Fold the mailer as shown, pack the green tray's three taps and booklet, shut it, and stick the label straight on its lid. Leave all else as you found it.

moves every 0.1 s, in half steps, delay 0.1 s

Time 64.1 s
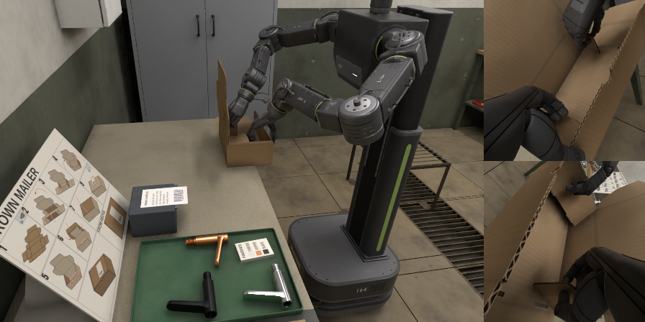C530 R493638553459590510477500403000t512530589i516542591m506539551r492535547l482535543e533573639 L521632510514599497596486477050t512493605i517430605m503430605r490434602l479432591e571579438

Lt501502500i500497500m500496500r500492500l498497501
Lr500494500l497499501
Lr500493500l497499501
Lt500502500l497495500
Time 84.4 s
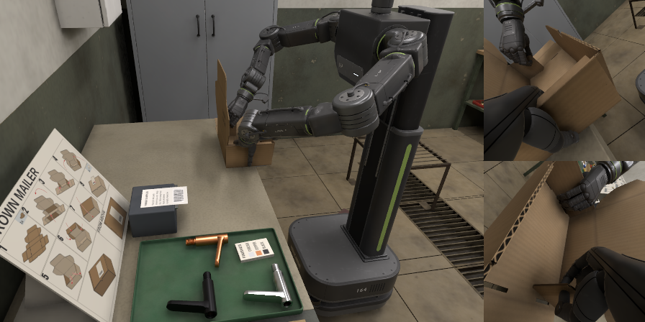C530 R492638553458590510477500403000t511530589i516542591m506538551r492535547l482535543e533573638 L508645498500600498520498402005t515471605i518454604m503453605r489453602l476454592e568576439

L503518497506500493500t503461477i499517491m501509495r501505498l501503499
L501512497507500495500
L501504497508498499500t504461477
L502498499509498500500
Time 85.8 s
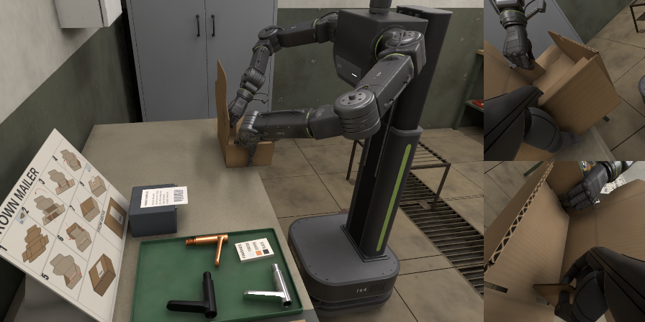C530 R492638552458590510477500403000t512530589i517542591m506538551r492535547l482535543e533573638 L509644498500600503519503402004t514474606i516457603m503457603r487457600l476456592e570577438

hold
Li499505497m502505496r503504496
Lt500479493i500507495m502507494r503505495
Li500510495m501509493r503507495
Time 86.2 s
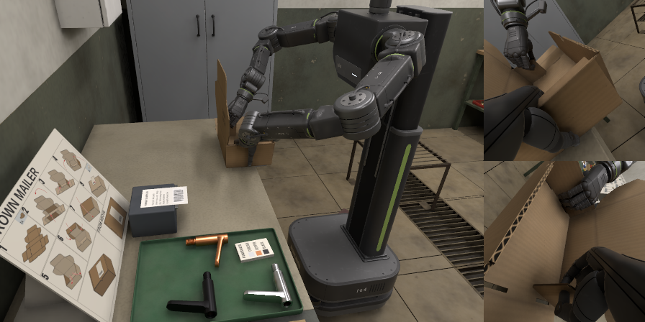C530 R492638552458590510477500403000t512530589i517542591m506538551r492535547l482535543e533573638 L509644498500600503519503402004t514474606i517457603m503457602r488457600l476455592e570577438

Lt500481494i499514492m499513491r502511493
Lt499481494m497513491r501513492
Li498514492m499513491
hold
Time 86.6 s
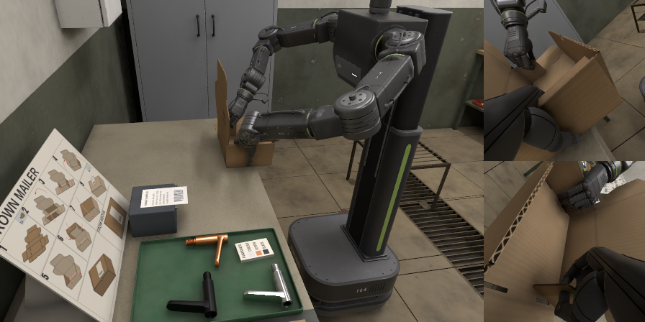C530 R492638552458590510477500403000t512530589i517542591m506538551r492535547l482535543e533573638 L508644498499600503520503402004t515474606i518458603m505457602r493457599l477455592e570577438

R499510503
R496504502
R494498501
R492492501
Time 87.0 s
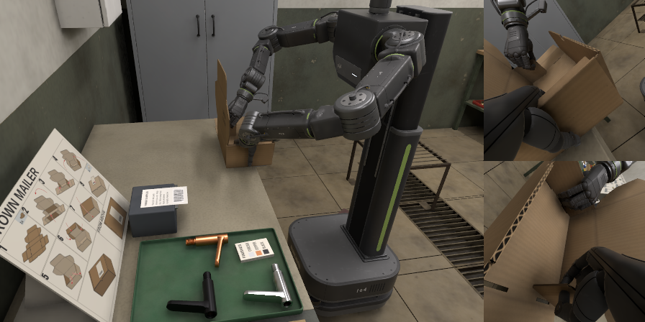C530 R492638552459590510477500403000t512530589i517542591m506538551r492535547l482535543e533573638 L508644498499600503520503402004t514475606i519459602m504458601r493459598l477455592e570577438

R494490501500500500500
R496492502
hold
hold
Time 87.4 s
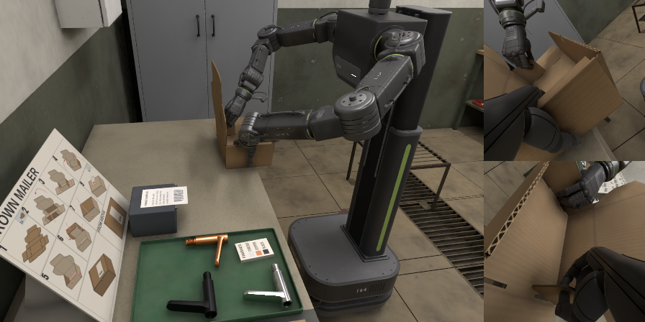C530 R491637552459591510477500403000t511531590i516542591m506538552r492535547l482535543e533572638 L508644498499600504520504402004t514476606i518460602m504459601r493460598l477455592e571577437

hold
hold
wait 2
R505498502
hold
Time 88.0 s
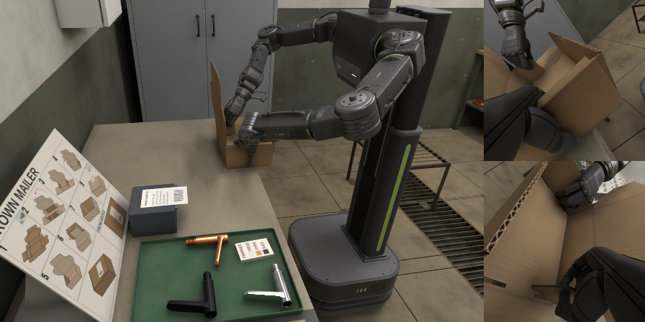C530 R491637552459591510477500403000t511531590i516542591m506538552r492535547l482535543e533572639 L508644498499600504520504402004t514476606i518460602m504459601r493460598l477456592e571577437

hold
R503498501
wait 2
L502506499499500498500
L502512499
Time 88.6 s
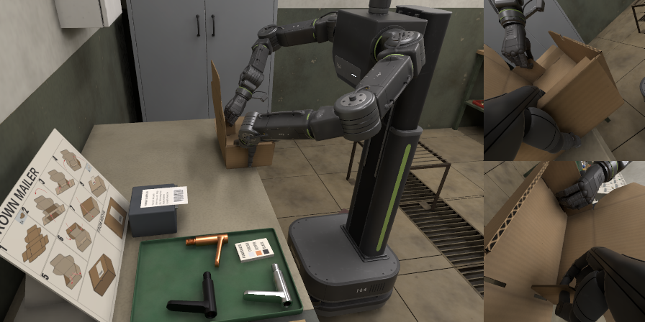C530 R491637552459591510477500403000t511531590i516542591m506538552r492535547l482535543e533572639 L508644498499600504520504402004t514476606i518460602m504459601r493460598l477456592e571577438

L502518499498500496500
L502522499498498495500
L502524499
hold
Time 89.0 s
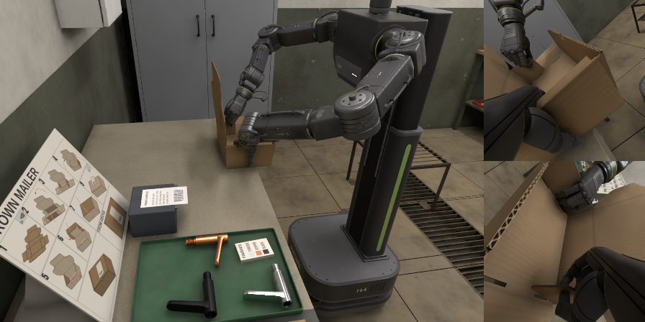C530 R492637552459591510477500403000t511531590i516542591m506538553r492535547l482535543e533572639 L508645498500600503520502402004t514477606i518460602m504460600r493460598l476456592e570577438

hold
hold
L504524494499500492500t499486497i499492503m500492505r497490504
L504528489497498488500t499481495i499494503m500494505r497491504
